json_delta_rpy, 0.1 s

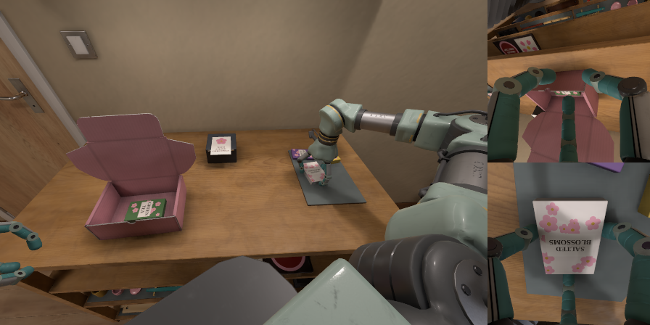R 369 -545 23, 0 0 -100, -78 -63 0, 80, tips 0 -46 146, 43 25 147, -42 24 147. L 442 228 151, 3 -42 -91, 28 87 -40, 38, tips 0 27 147, 23 -13 146, -23 -14 147. Base. Head -33 42. Camera 94 -46 530, 62 -41 -67, -55 -84 0

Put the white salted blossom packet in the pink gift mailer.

{"right": {"grip": 0.44, "thumb": {"thumb_x": 0.0, "thumb_y": 3.6, "thumb_z": -0.2}, "index": {"index_x": -3.1, "index_y": -1.8, "index_z": -0.8}, "middle": {"middle_x": 2.3, "middle_y": -1.9, "middle_z": -0.9}}}
